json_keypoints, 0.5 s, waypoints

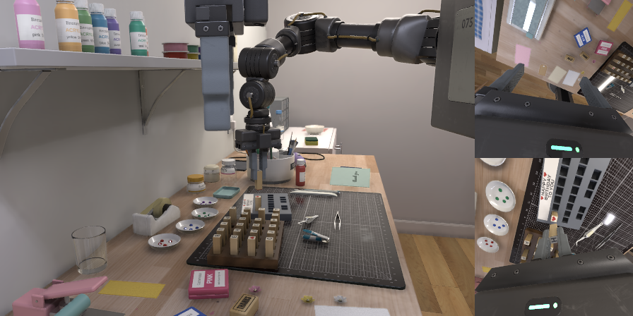R 502 -319 841, 0 1 -100, -92 -40 0, 14. L 559 298 1071, 0 0 -100, 0 -100 0, 110. Base. Camera 536 675 1106, 2 -98 -22, -100 -2 -2
{"right": {"points": [502.1, -319.9, 960.9, 517.8, -312.3, 841.0, 486.6, -325.7, 840.8]}, "left": {"points": [558.6, 297.6, 1191.1, 558.6, 232.6, 1071.1, 558.6, 362.6, 1071.1]}, "base": [0.0, 0.0, 0.000]}

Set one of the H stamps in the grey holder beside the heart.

{"right": {"points": [501.8, -351.6, 948.9, 517.3, -351.6, 829.0, 487.4, -350.2, 828.9]}, "left": {"points": [558.6, 298.2, 1190.9, 558.6, 233.2, 1070.9, 558.6, 363.2, 1070.8]}}
